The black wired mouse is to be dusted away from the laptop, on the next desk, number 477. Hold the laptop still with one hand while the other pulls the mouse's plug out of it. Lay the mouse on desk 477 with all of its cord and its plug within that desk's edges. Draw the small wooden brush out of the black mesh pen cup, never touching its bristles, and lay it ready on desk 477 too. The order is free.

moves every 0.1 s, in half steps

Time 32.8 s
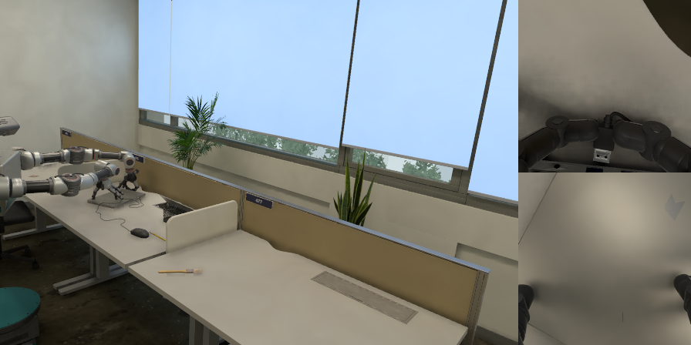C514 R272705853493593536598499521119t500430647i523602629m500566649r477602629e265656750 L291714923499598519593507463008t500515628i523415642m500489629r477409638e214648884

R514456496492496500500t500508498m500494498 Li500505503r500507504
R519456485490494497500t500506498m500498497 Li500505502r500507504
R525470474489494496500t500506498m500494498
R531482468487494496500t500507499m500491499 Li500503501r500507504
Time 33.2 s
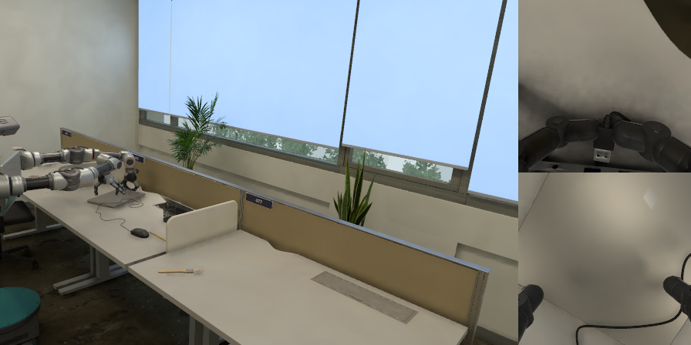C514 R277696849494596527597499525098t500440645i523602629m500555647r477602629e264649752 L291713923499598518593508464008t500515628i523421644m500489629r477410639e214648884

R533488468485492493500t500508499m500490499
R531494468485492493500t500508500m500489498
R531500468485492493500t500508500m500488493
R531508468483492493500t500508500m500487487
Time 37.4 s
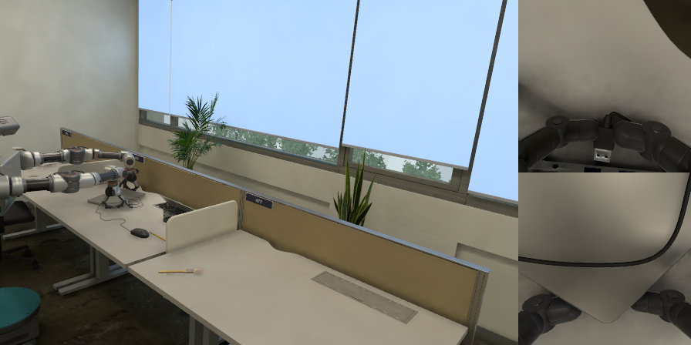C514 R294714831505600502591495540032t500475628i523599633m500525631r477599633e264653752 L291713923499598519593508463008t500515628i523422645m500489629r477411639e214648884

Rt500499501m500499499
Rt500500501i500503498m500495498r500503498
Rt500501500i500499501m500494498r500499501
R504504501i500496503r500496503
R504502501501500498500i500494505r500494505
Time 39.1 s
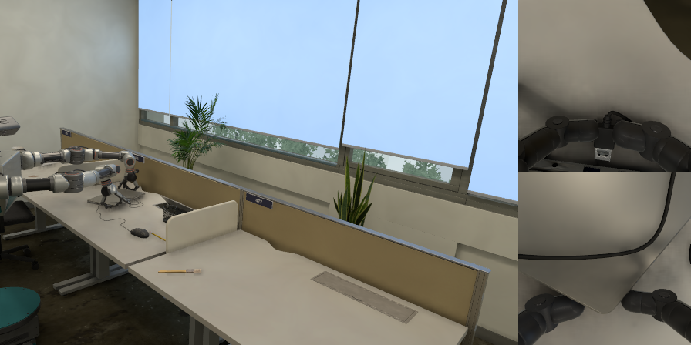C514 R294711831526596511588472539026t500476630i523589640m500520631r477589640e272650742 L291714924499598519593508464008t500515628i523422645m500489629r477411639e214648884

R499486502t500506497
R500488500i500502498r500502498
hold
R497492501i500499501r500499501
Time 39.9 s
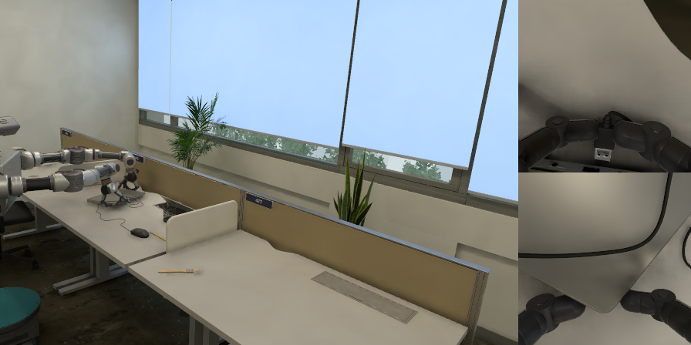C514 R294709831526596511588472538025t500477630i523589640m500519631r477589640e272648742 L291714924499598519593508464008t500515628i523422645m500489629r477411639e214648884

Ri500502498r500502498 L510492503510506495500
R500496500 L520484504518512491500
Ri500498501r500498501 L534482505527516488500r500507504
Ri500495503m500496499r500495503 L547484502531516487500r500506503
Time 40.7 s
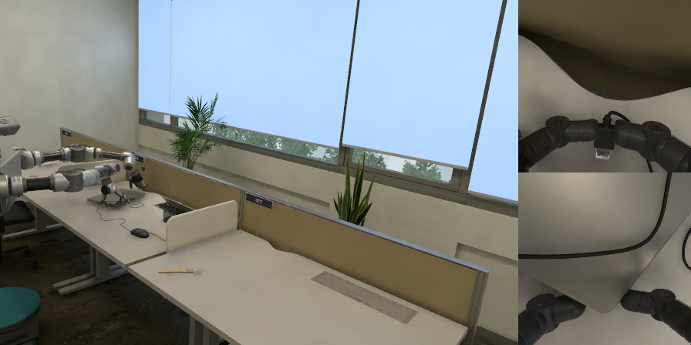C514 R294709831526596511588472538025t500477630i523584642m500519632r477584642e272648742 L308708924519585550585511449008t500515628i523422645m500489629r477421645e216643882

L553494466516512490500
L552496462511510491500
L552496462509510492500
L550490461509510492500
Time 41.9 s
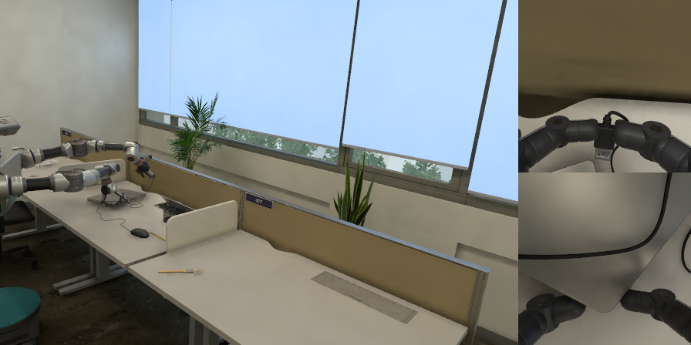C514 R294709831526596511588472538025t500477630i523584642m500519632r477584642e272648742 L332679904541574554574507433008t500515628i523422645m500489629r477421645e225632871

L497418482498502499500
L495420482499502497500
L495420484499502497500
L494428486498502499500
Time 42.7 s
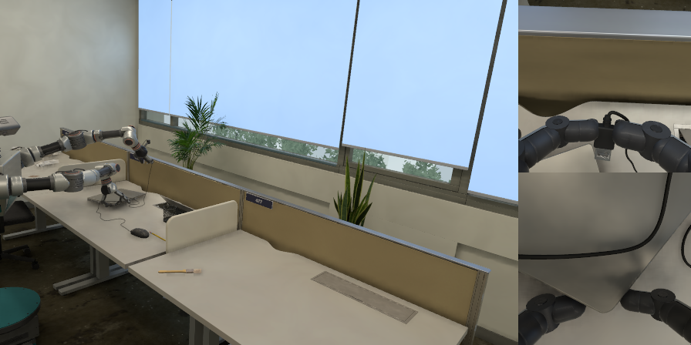C514 R294709831526596511588472538025t500477630i523584642m500519632r477584642e272648742 L330655899543574552573506432008t500515628i523422645m500489629r477421645e223620869

L500500500
hold
hold
R498500499
R498504499
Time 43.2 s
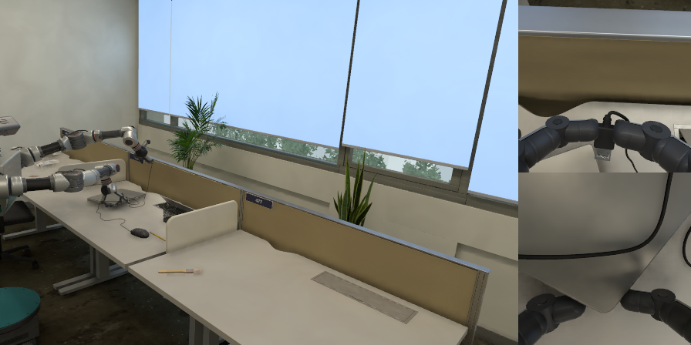C514 R294710831526596511588472538025t500477630i523584642m500519632r477584642e272649742 L331655899543574552573506432008t500515628i523422645m500489629r477421645e223620869

R500506500499500502500
R500506500499500504500
R499504502498500508500 L498498499
R499504502496500513500
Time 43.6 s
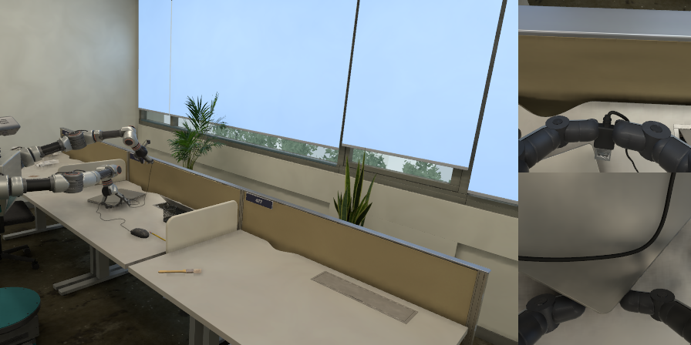C514 R295712831523597510589475539025t500477630i523584642m500519631r477584642e272650743 L331655899543574552573506432008t500515628i523422645m500489629r477421645e223620869

R501506503492500518500
R504506501491500522500
R499506502492500518500
R499510502494500513500t500505498i500499500m500498500r500499500
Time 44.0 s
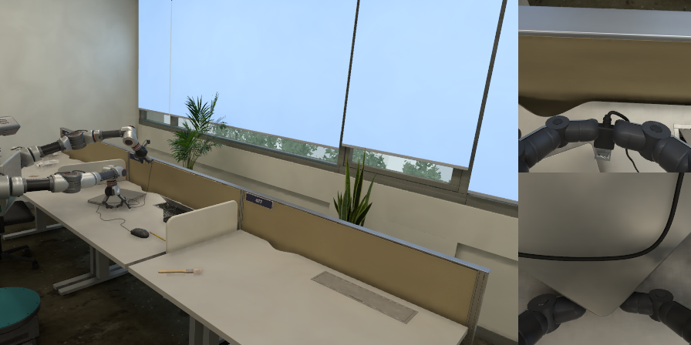C514 R295713831509600504591490539022t500478629i523585642m500518631r477584642e266652749 L330654899543574552573506432008t500515628i523422645m500489629r477421645e223620869

R500510500t500501500i500499501m500499500
Rt500499500m500501500r500499500
R500510500496500505500t500497500m500501500r500499501
Rt500497500m500502500
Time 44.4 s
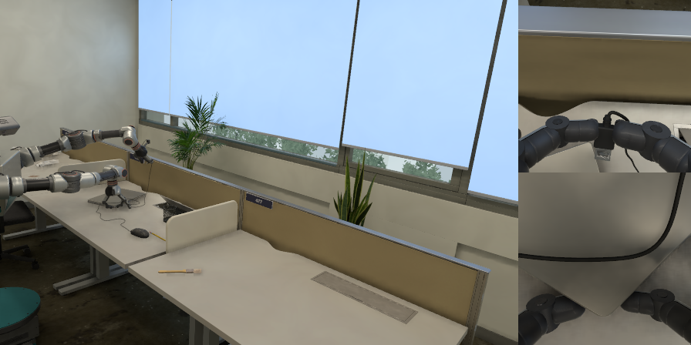C514 R294713831507600503592492539025t500476630i523588640m500519631r477585641e265653750 L330654899543574552573506432008t500515628i523422645m500489629r477421645e223620869

Rt500496500i500496502m500503500
Rt500494500i500499500m500508500r500502499
Rt500493500i500507495m500509500r500506497
R501508498t500495500i500512491r500507495
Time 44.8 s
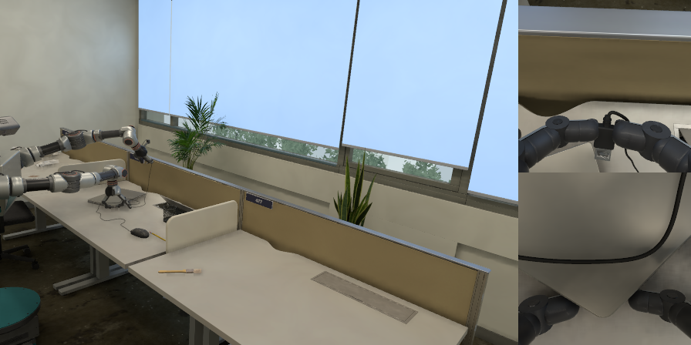C514 R294714831507600503592492539036t500472629i523591638m500525631r477588640e265653751 L330654899543574552573506432008t500515628i523422645m500489629r477421645e223620869

Rt500496501i500514489r500515489
Rt500497501i500509492r500514488
Rt500497501i500503497r500510491
R501502498r500503497
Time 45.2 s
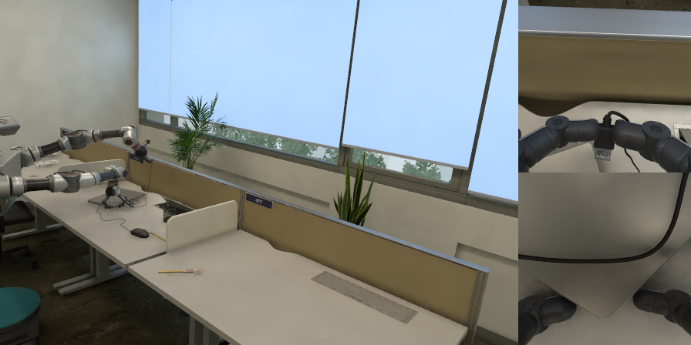C514 R294714831505600502592494540042t500470628i523602629m500529631r477601631e264653752 L330654899543574552573506432008t500515628i523422645m500489629r477421645e223620869

R500490500r500502498
R500476500r500502498
R500464500t500500501
R500458500t500501500
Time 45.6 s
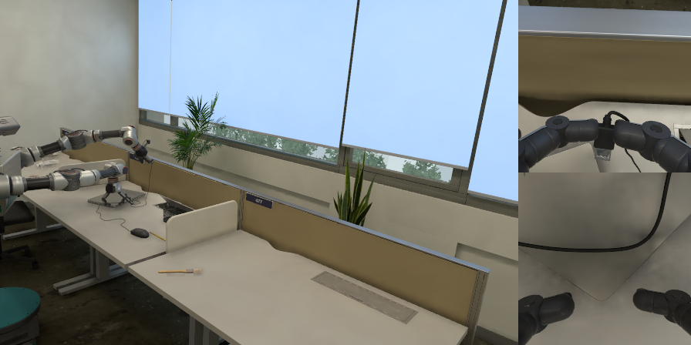C514 R295709831505600502592494540043t500468629i523602629m500529631r477600632e264650752 L330654899543574552573506432008t500515628i523422645m500489629r477421645e223620869

R500464500
R500476500
R500488500
hold
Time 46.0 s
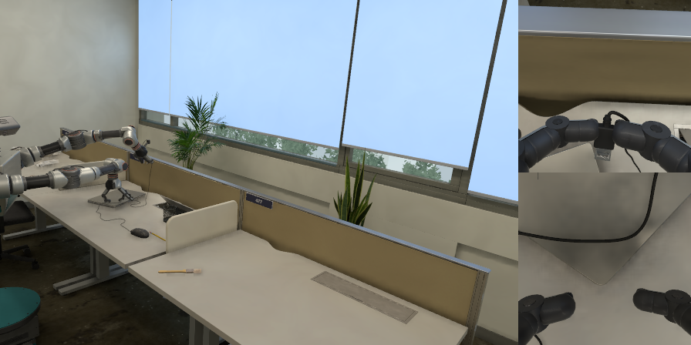C514 R295703831506600502592494540042t500469629i523602629m500529631r477600632e264647752 L330654899543574552573506432008t500515628i523422645m500489629r477421645e223620869

hold
R500500500
hold
hold
R499498497
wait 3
Rt500499502i500499501m500502502r500501499
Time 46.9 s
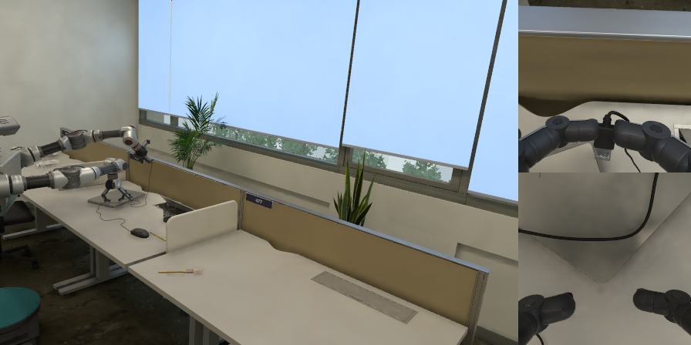C514 R294703831505600502592494540042t500469629i523602629m500529631r477600632e265647751 L330654899543574552573506432008t500515628i523422645m500489629r477421645e223620869

Rt500490510i500492507m500511510r500495504
Rt500478516i500482513m500528516r500486509
Rt500466514i500476515m500533513r500480512
Rt500468507i500479511m500528505r500484508
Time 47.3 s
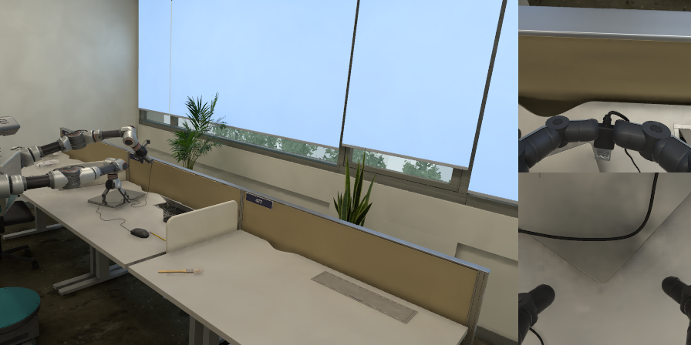C514 R294703831505600502592494540100t500443646i523583643m500560647r477580646e265647751 L330654899543574552573506432008t500515628i523422645m500489629r477421645e223620869

Rt500478501m500514501r500492503
Rt500487498m500510499r500499499
Rr500503498
Rr500504496
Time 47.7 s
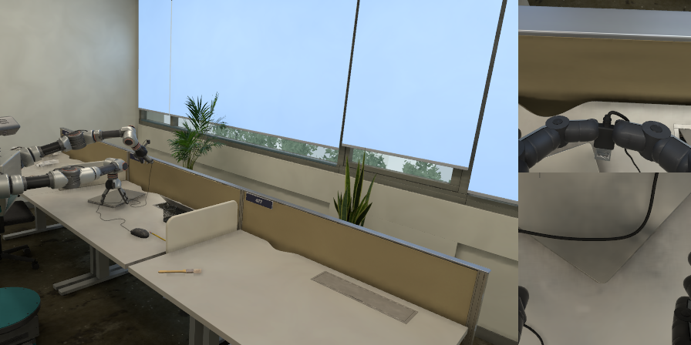C514 R294703831505600502592494540126t500426645i523574646m500574647r477571650e265647751 L330654899543574552573506432008t500515628i523422645m500489629r477421645e223620869

R507496492500506500500t500507500i500493501m500493500r500498497
R518490476500518500500t500512500i500488500m500488500r500491497
R530484457500532500500t500512500i500488500m500489500r500491498
R540478441500546500500t500509500i500490500m500489500r500491499
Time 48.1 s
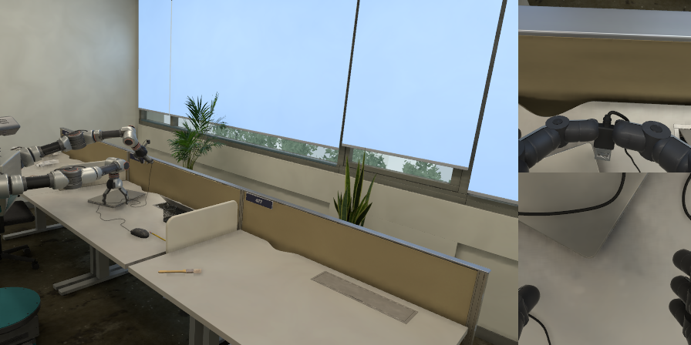C514 R299700824506600501597494522107t500437645i523561647m500562647r477562647e269646746 L330654899543574552573506432008t500515628i523422645m500489629r477421645e223620869

R547474431499554502500t500507500i500489500m500489500r500489500
R548474427501554503500t500506500i500489500m500489500r500489500
R548474429501554503500t500506500i500491500m500496500r500490500
R548474427499556502500t500507500i500496500m500496500r500496500
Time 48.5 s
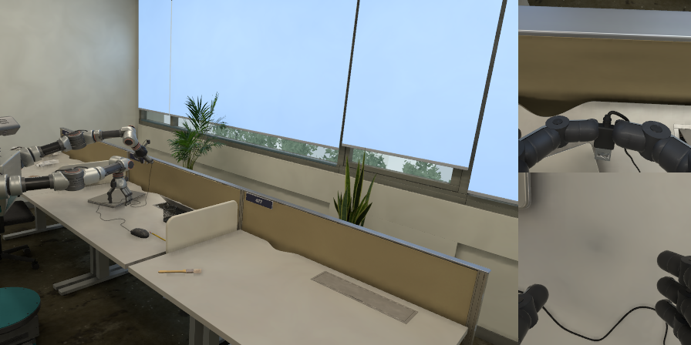C514 R310694808504600500598496479090t500444646i523550647m500552647r477550647e278643732 L330654899543574552573506432008t500515628i523422645m500489629r477421645e223620869

R550474428497556501500t500507499i500497500m500497500r500497500
R549472430499556502500t500499500m500498500
R548472429499554502500t500498500i500499500m500499500
R548474427500554500500t500503500m500499500e519496454
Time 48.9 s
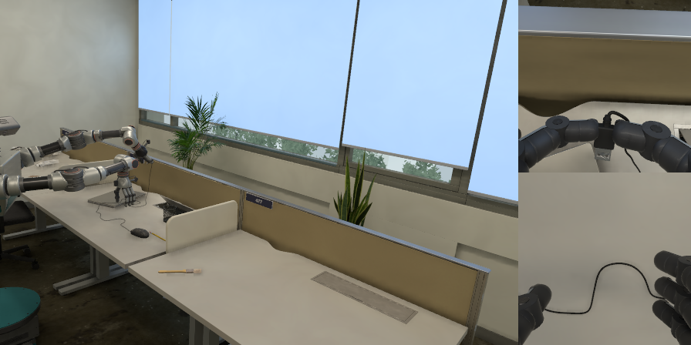C514 R322688792503600498580496440087t500445646i523548647m500549647r477548647e283640721 L330654899543574552573506432008t500515628i523422645m500489629r477421645e223620869

R548478427500556500500t500504500i500499500r500499500
R548482427499556502500i500500499m500499500
R549484430500554500500t500502500i500499500r500499500
R549486430500554500500t500506500i500497500m500497500r500497500
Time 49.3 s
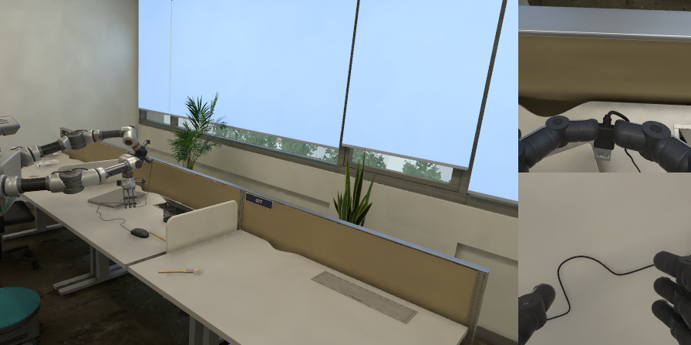C514 R333684776501600498547497412082t500449645i523547646m500549647r477548647e286639710 L330654899543574552573506432008t500515628i523422645m500489629r477421645e223620869

R548492427500556500500t500501499i500499500m500499500r500499500
R548496427502556501500i500501500r500501500
R548502427502554501500
R548508427500554500500
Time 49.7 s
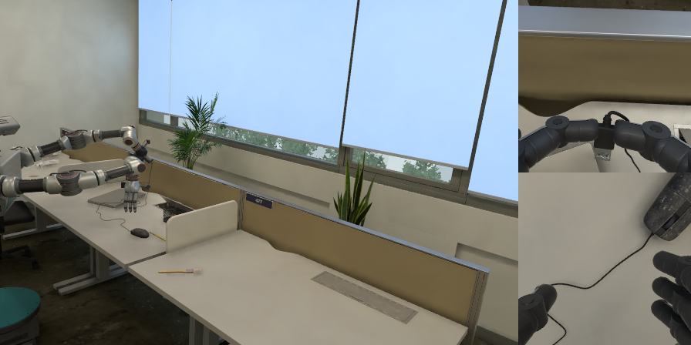C514 R344684760500600499506499400080t500450645i523547647m500547647r477548647e288639701 L330654899543574552573506432008t500515628i523422645m500489629r477421645e223620869

R550516428500556500500
R550522428501556498500
R548524429501554498500
R544522432501550498500
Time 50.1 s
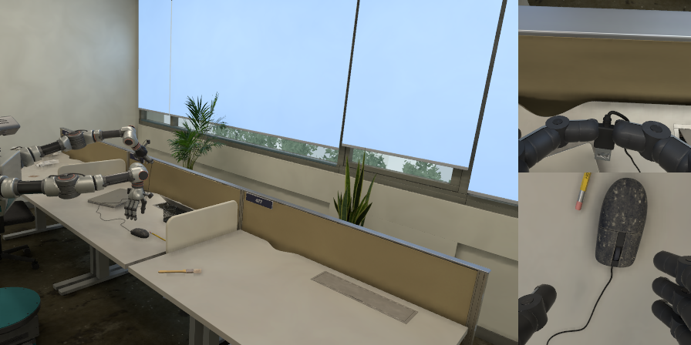C514 R355688744499600500464500407080t500450645i523548647m500547647r477548647e289641696 L330654899543574552573506432008t500515628i523422645m500489629r477421645e223620869

R536520444500542500500
R528514458498532499500
R518508476499518497500
hold
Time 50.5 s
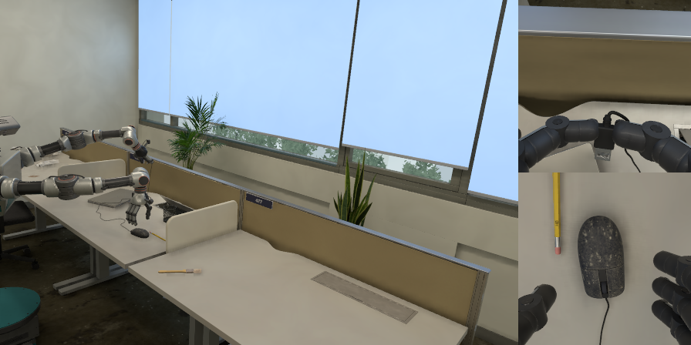C514 R361691736500600500446500416080t500450645i523548647m500547647r477548647e289641695 L330654899543574552573506432008t500515628i523422645m500489629r477421645e223620869

hold
R500498500500500500500
hold
hold
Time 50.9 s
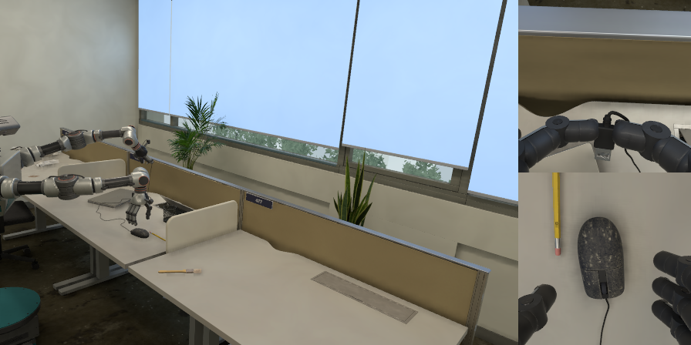C514 R361691736500600500446500416080t500450645i523548647m500547647r477548647e289641695 L330654899543574552573506432008t500515628i523422645m500489629r477421645e223620869

R499522502500498500500t500505500i500495500m500495500r500495500 Lm500527480r500501501
R499544504 Lt500484490m500527481
R501552504500496500500i500495500r500495500 Lm500526482
R501550504t500503500m500498500 Lt500485491
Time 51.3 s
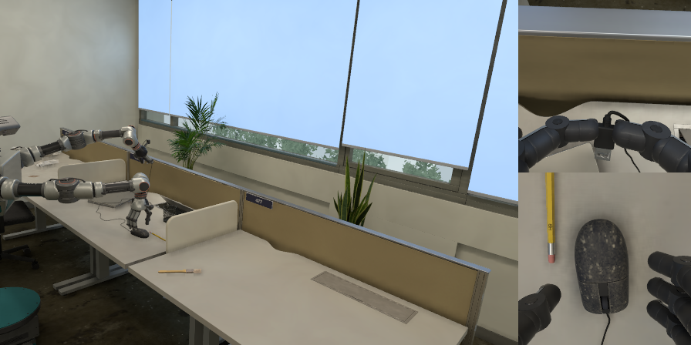C514 R361699737500600500447500415072t500454645i523543647m500543647r477543647e289645695 L330654899543574552573506432008t500515628i523422645m500489630r477422645e223620869

R499542502500498500500 Lr500499499
R500532500t500511500i500493500m500493500r500493500 Lm500525483
R500526500t500503500i500498500m500499500r500499500
R499526502t500499500i500501500r500501500 Lr500501500
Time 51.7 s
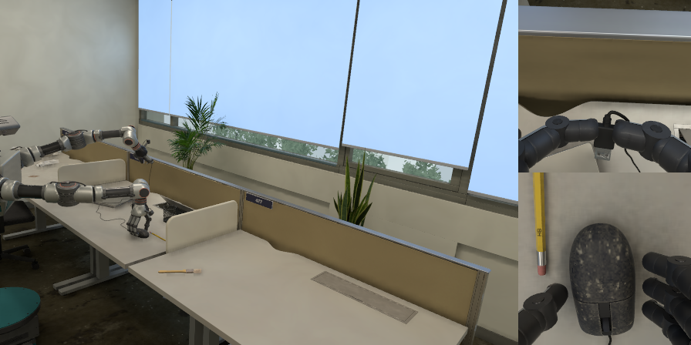C514 R360707737500600500448500415063t500460645i523539647m500540647r477540647e289650695 L330654899543574552573506432008t500515628i523422645m500489630r477421645e223620869

R500516500
hold
hold
Rt500503500i500497500m500497500r500497500
Rt500505500i500495500m500495500r500495500
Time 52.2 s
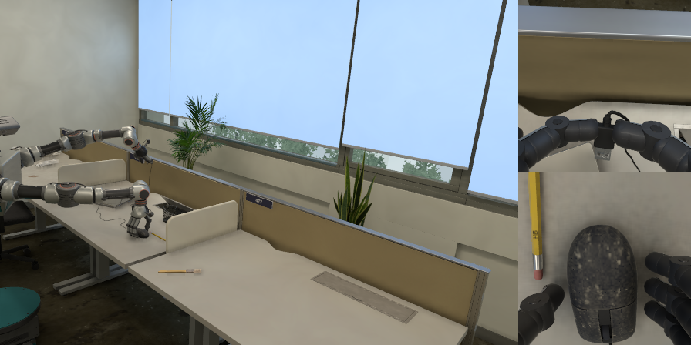C514 R360709737500600500448500415065t500458645i523540647m500540647r477540647e289651695 L330654899543574552573506432008t500515628i523422645m500489630r477423645e223620869

Ri500495500
Rt500505500i500495500m500495500r500495500
Rt500505500i500495500m500495500r500495500
Rt500505500i500495500m500495500r500495500
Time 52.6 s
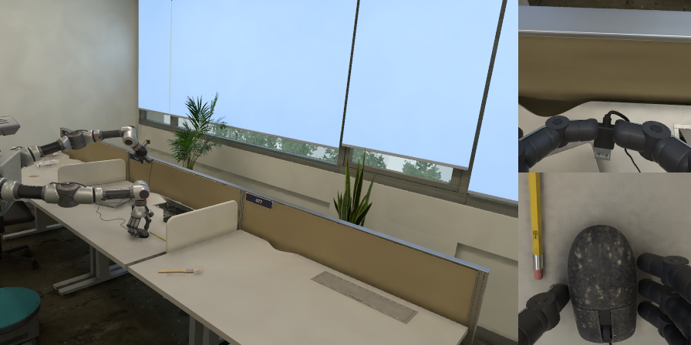C514 R361709737500600500448500415054t500463645i523534647m500535647r477535647e289651695 L330654899543574552573506432008t500515628i523422645m500489630r477423645e223620869

Rt500505500i500495500m500495500r500495500
Rt500499500i500495500m500500499r500495500
Rt500505499i500498499m500497499r500497499
Rt500517496i500493498m500492498r500493498
Rt500528492i500489497m500487497r500488497
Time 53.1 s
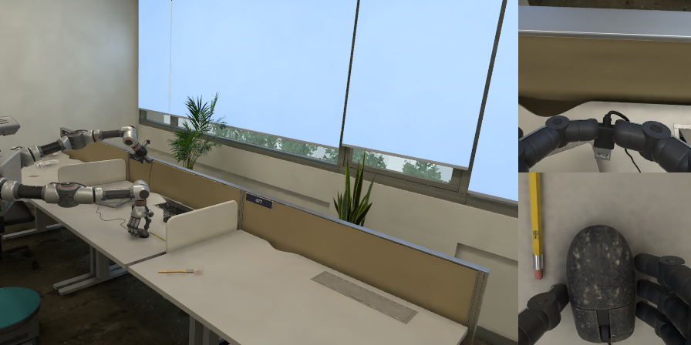C514 R361709737500600500448500415051t500464645i523532646m500533646r477532647e289651695 L330654899543574552573506432008t500515628i523422645m500489630r477423645e223620869

Rt500529491i500486497m500485497r500486497
R500496500t500529491i500485497m500484497r500485497 L498498499
R500474500 L491484503501500498500
R500448500 L481468507
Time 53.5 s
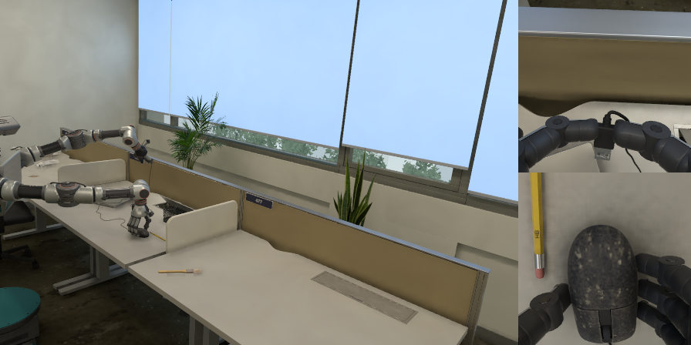C514 R361707737500600500448500415049t500466644i523532646m500532646r477532646e289649695 L330653899543574552573505432008t500515628i523422645m500489630r477423645e222619870

R499426497501500498500 L467452511499502496500
R497414495503502497500 L458438512500502494500e453464529
R495408488506508494500 L453430515500500494500
R493404481509510492500 L453428515502500494500
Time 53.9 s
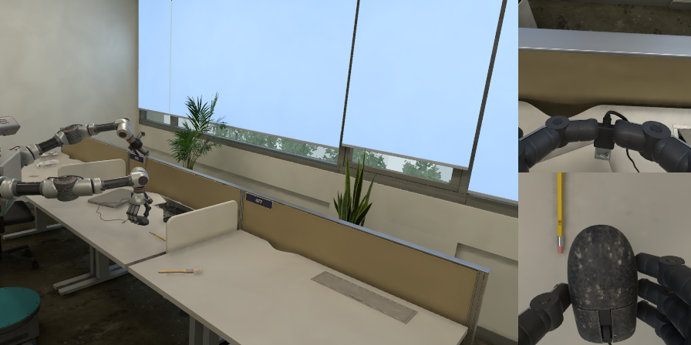C514 R360688736503600502446503416049t500466644i523532646m500532646r477532646e289641690 L321640902546572552573502431008t500515628i523422645m500489630r477423645e212612876

R496400474512514489500 L454428513502502494500
R494398471512516487500 L453428515502502494500
R493398470513516485500 L453428517500500494500
R493398470513516485500 L453430517499500496500
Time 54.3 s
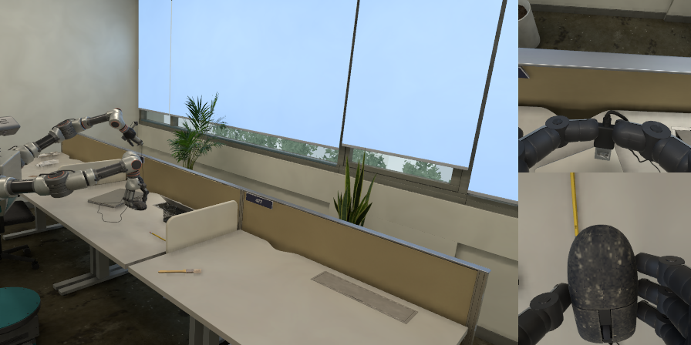C514 R359668730512599510438515423049t500466644i523532646m500532646r477532646e287632676 L312626904550569552572500431008t500515628i523422645m500489630r477422645e202606881

R493398470511516485500 L452432514502500494500
R493400470512516483500 L451432516502500494500
R491398468512516483500 L449430515502502494500
R491398468511516485500 L449432515502500494500
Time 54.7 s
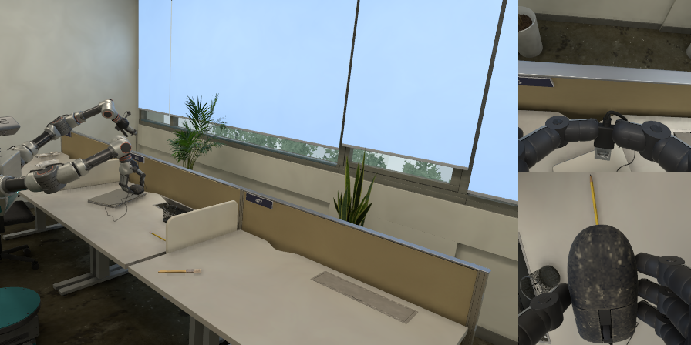C514 R358646724526595517432531433049t500466644i523532646m500532646r477532646e284624665 L301610908553566553572497430008t500515628i523422645m500489630r477422645e192602884

R493400468510516482500 L448434517502500494500
R494400467508518482500 L448434519500500494500
R492400464508518482500 L446434519500500494500
R491402463508516482500 L445436516502500494500
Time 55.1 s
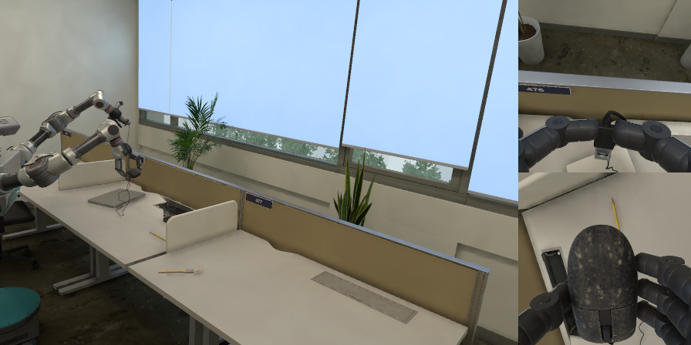C514 R357620715543588519429546447049t500466644i523532646m500532646r477532646e279615660 L288593912557563553571494430008t500515628i523422645m500489630r477422645e183599886

R491402462508516482500 L445436516502500494500
R491402462506516481500 L444436518502502494500
R490404459506516481500 L443438520502502494500
R490404459507518479500 L443440520502500494500t500486492e463484499
